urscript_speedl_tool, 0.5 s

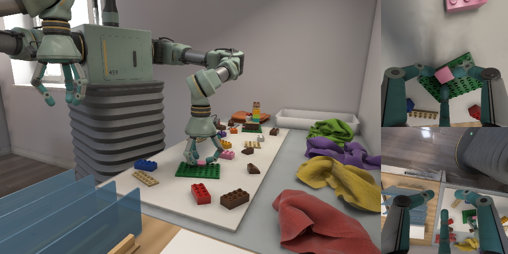R -311 79 607, 0 100 0, 74 0 67, 47, tips 0 -31 146, 27 16 147, -27 16 147. L 30 291 717, 0 100 0, 99 0 -14, 39, tips 0 25 132, 25 -14 133, -25 -14 132. Base. Camera 317, 0 24 97, 100 0 0

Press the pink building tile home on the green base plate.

speedl(in_tool([0.000, 0.000, 0.000, 0.00, 0.00, 0.00]), a=5) # right
rq_move(171) # right
set_thumb([0.000, 0.000, 0.000]) # right
set_index([0.000, 0.000, 0.000]) # right
set_middle([0.000, 0.000, 0.000]) # right
speedl(in_tool([-0.001, 0.000, -0.007, 0.00, 0.00, 0.00]), a=5) # left
rq_move(193) # left
set_thumb([0.000, -0.006, 0.001]) # left
set_index([-0.010, 0.004, 0.000]) # left
set_middle([0.008, 0.005, 0.000]) # left
set_base([0.000, 0.000, 0.000])
